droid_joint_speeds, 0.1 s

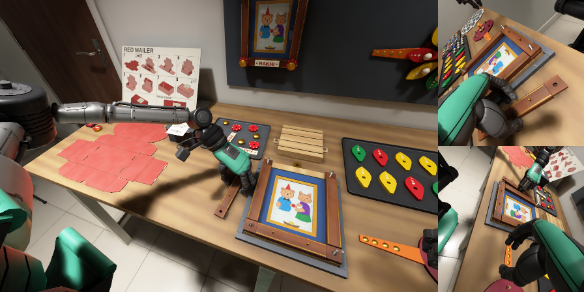R joints 100 84 -96 124 114 -59 -48, 386 -212 120, 0 0 -100, 17 99 0, 35, tips 15 22 124, 24 72 125, 7 72 125, -10 40 66, -21 39 60. L joints 101 66 -113 105 122 -50 -69, 436 196 23, 0 0 -100, -1 100 0, 35, tips 15 -22 125, 23 -72 125, 6 -72 126, -10 -41 66, -21 -39 60. Torso joints 224. Base. Head 30 35. Camera 141 44 481, 62 41 -67, 49 -87 -7

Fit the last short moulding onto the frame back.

[0.00, 0.00, 0.00, 0.00, 0.00, 0.00, 0.00, 0.63, 0.000, 0.000, 0.000, 0.000, 0.000, 0.000, 0.000, 0.000, 0.000, 0.000, 0.000, 0.000, 0.000, 0.000, 0.000, 0.00, 0.00, 0.00, 0.00, 0.00, 0.00, 0.00, 0.64, 0.000, 0.000, 0.000, 0.000, 0.000, 0.000, 0.000, 0.000, 0.000, 0.000, 0.000, 0.000, 0.000, 0.000, 0.000, 0.000, 0.000, 0.000, 0.00, 0.00, 0.00]
